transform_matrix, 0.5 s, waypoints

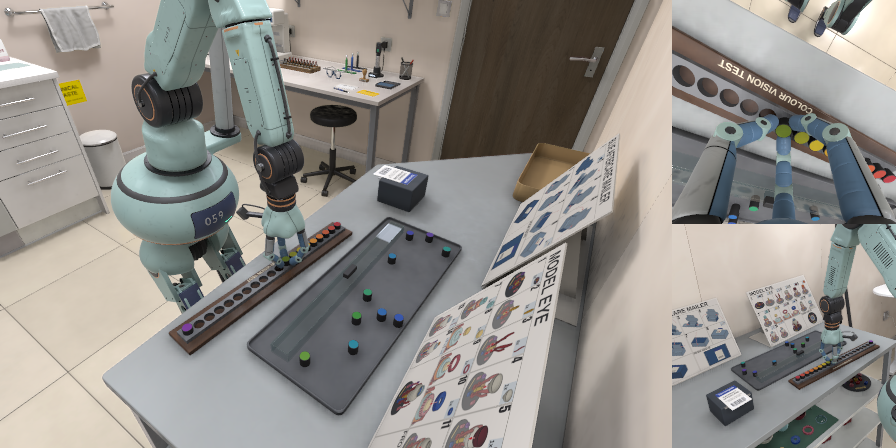R 353 -38 36, -1 1 -100, 11 99 0, 15, tips 0 -16 147, 13 8 147, -14 8 146. Base. Camera 798 -527 604, -44 69 -58, 84 55 2
matrix: -0.994 0.111 -0.007 0.353 0.110 0.994 0.006 -0.038 0.008 0.005 -1.000 0.036; gripper: 0.015; thumb: 0.000 -0.016 0.147; index: 0.013 0.008 0.147; middle: -0.014 0.008 0.146
base: 0.000 0.000 0.000

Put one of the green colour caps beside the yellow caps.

matrix: -0.994 0.111 -0.007 0.353 0.110 0.994 0.005 -0.038 0.008 0.005 -1.000 0.036; gripper: 0.044; thumb: 0.000 -0.030 0.146; index: 0.027 0.016 0.146; middle: -0.025 0.014 0.146
